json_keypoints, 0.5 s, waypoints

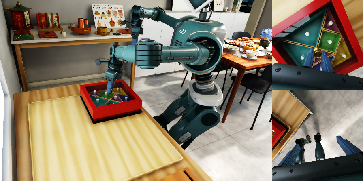R 373 -185 236, 0 0 -100, 0 -100 0, 110. L 449 190 104, 17 -3 -98, -18 -98 0, 21. Base. Camera 255 1090 617, 6 -87 -49, -99 -11 8
{"right": {"points": [373.5, -184.7, 355.6, 373.4, -119.7, 235.6, 373.4, -249.7, 235.6]}, "left": {"points": [428.7, 192.8, 222.5, 445.4, 169.3, 104.2, 452.8, 209.8, 104.4]}, "base": [0.0, 0.0, 0.000]}

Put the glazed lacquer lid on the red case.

{"right": {"points": [373.2, -184.8, 355.6, 373.2, -119.7, 235.6, 373.2, -249.7, 235.6]}, "left": {"points": [428.6, 192.8, 211.7, 447.4, 179.5, 93.5, 451.0, 199.2, 93.6]}, "base": [-0.1, 0.0, 0.000]}
